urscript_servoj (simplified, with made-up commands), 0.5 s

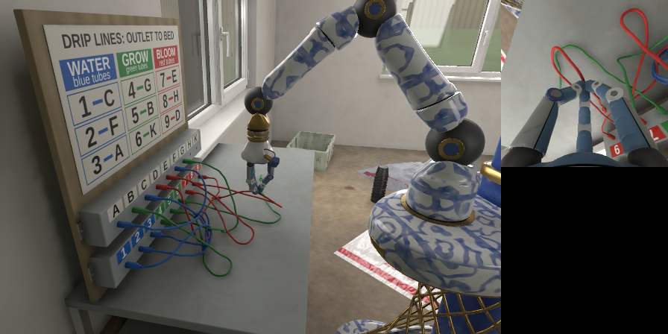R joints 46 34 22 104 -17 45 -3, 461 -224 101, 0 0 -100, 98 -22 0, 0, tips 0 -6 148, 7 4 148, -5 3 149. Torso joints 513. Base. Camera 632 582 529, -17 -90 -40, -98 18 0
servoj([0.8099, 0.5859, 0.3875, 1.8222, -0.2974, 0.7872, -0.0508])
rq_move(255)
set_thumb([0.000, -0.006, 0.148])
set_index([0.007, 0.004, 0.148])
set_middle([-0.005, 0.003, 0.149])
set_torso([0.513])
set_base([0.000, 0.000, 0.0000])

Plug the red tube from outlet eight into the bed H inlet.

servoj([0.8652, 0.4126, 0.4326, 1.7839, -0.1994, 0.9900, -0.1357])
rq_move(239)
set_thumb([0.000, 0.010, 0.140])
set_index([-0.011, -0.006, 0.137])
set_middle([0.012, -0.007, 0.137])
set_base([0.000, 0.000, 0.0002])
